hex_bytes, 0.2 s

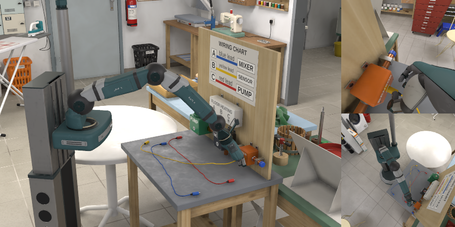R 318 960 1892, 28 74 61, 39 49 -78, 18, tips 17 24 106, 17 70 107, 6 43 75. Base. Camera 1857, 0 36 93, 100 1 0

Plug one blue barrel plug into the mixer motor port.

78986264C7C683F7FAC8B800800800800800800800800800800800800
